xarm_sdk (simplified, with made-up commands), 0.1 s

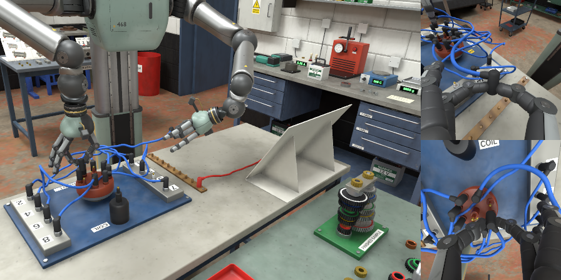R 484 -337 164, 0 0 -100, 4 -100 0, 10, tips 0 -15 144, 23 79 144, 0 13 146, -23 78 145. L 461 -11 175, -52 -70 -49, -80 60 -1, 9, tips 0 17 129, 23 -79 145, 0 -10 132, -23 -89 140. Base. Camera 1455 -568 672, -74 53 -41, 56 82 6
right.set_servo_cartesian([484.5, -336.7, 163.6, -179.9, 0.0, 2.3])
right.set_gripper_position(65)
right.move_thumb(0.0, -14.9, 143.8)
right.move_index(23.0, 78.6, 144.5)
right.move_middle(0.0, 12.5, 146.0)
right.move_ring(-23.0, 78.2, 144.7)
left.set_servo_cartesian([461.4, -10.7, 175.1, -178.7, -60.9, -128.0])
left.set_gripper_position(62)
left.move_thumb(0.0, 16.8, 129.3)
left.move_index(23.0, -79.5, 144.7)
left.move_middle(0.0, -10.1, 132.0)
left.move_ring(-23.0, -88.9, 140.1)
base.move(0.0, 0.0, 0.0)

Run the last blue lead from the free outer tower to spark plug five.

right.set_servo_cartesian([484.3, -336.6, 163.8, -179.8, 0.1, 2.3])
right.set_gripper_position(0)
right.move_thumb(0.0, 6.7, 132.9)
right.move_middle(0.0, -22.7, 124.6)
right.move_ring(-23.0, 77.8, 144.9)
left.set_servo_cartesian([461.4, -10.6, 175.2, -178.7, -60.9, -127.9])
left.set_gripper_position(0)
left.move_thumb(0.0, 6.6, 123.3)
left.move_index(23.0, -79.1, 144.9)
left.move_middle(0.0, 7.1, 120.3)
left.move_ring(-23.0, -89.1, 140.3)
base.move(-0.1, 0.0, 0.0)
